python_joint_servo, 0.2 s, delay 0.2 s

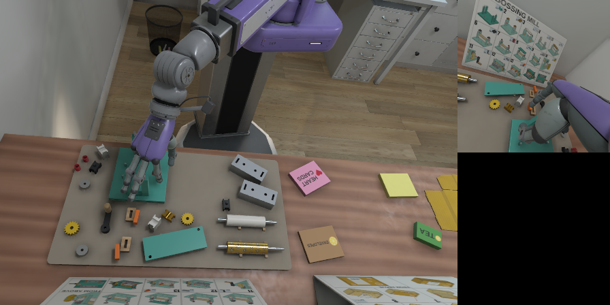R joints 48 83 30 16 -48 -14, 505 -410 139, 8 10 -99, 79 -62 0, 76, tips 20 20 122, 21 71 123, 4 150 97, -18 141 93, -17 29 64. Torso joints 697. Base. Camera 885 -457 766, -52 28 -81, 23 96 18
arm.servo_j([0.829, 1.450, 0.030, 0.274, -0.840, -0.237])
arm.gripper.move(0.076)
arm.move_thumb(0.020, 0.020, 0.122)
arm.move_index(0.021, 0.071, 0.123)
arm.move_middle(0.004, 0.150, 0.097)
arm.move_ring(-0.018, 0.141, 0.093)
arm.move_little(-0.017, 0.029, 0.064)
torso.move(0.697)
base.move(0.000, 0.000, 0.000)

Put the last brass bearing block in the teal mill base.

arm.servo_j([0.683, 1.346, 0.066, -0.022, -0.647, 0.112])
arm.move_thumb(0.021, 0.019, 0.122)
arm.move_index(0.022, 0.072, 0.123)
arm.move_middle(0.004, 0.150, 0.098)
arm.move_ring(-0.017, 0.141, 0.093)
